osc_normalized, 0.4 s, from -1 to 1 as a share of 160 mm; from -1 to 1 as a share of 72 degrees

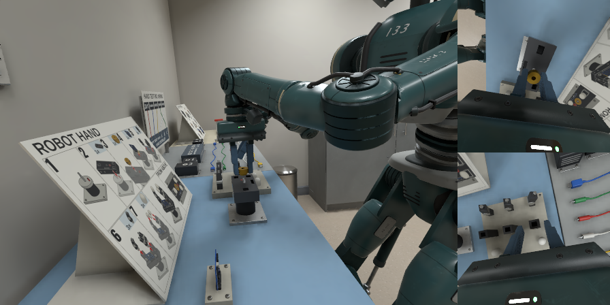R 462 -240 94, 53 1 -85, 1 -100 -1, 42. L 476 41 123, 0 0 -100, 100 7 0, 24. Base. Camera 520 631 301, -2 -97 -22, -100 4 -8

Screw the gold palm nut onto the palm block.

[0.000, 0.000, 0.000, 0.000, 0.000, 0.000, 0.24, 0.004, 0.001, -0.019, 0.000, 0.000, 0.007, 0.98, 0.000, 0.000, 0.000]
